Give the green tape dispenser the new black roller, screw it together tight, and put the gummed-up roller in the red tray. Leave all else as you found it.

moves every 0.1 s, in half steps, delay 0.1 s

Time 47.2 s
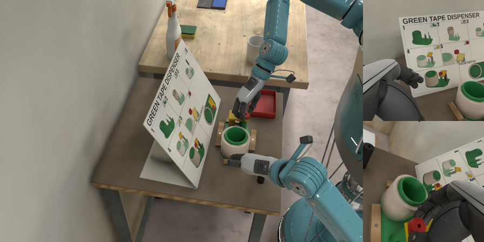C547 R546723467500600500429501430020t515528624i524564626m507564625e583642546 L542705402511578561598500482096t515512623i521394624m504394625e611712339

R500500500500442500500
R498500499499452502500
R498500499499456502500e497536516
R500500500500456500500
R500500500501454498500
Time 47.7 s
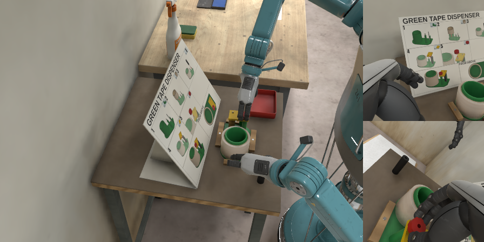C547 R546723467500600500467500406020t515528624i524564626m507564625e583643546 L543705403511578561598500482096t515512623i521394624m504394625e611712339

R500500500502442501500
R500500500500426500500e482562490
R500500500500412500500
R501500498500398500500e463544443
R501500498500390500500
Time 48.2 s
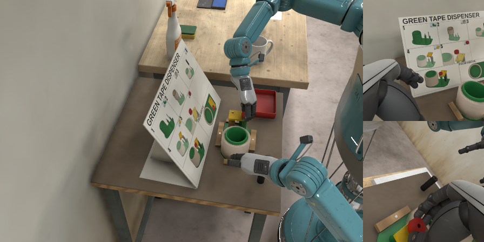C547 R546723467500600500536500407020t515528624i524564626m507563625e577658541 L542705403511579561598500482096t515512623i521394624m504394625e611712339

R501500498500386500500e456522403
R500500500500384500500
R500500500501384502500e470502393
R500500500501386502500
R500500500503386503500e487492406
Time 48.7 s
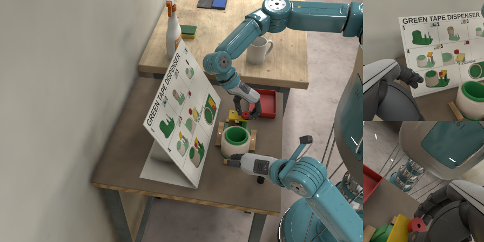C547 R546723467500600499599499484020t516528624i524564626m507563625e569662516 L542705402511578561598500482096t515512623i521394624m504394625e611712339

R498500499504392501500
R498500499504418501500
R498500499501448502500
R499500502501474502500
hold
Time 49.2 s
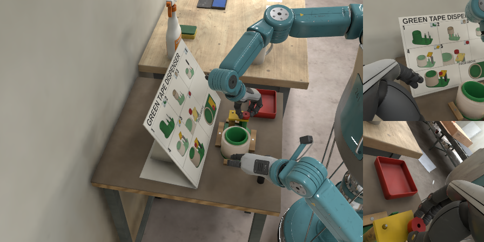C547 R546723467501600499589499545020t516528624i524564626m507563625e568661505 L542705402511578561598500482096t515512623i521394624m504394625e611712339

hold
hold
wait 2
R498500501
hold
hold
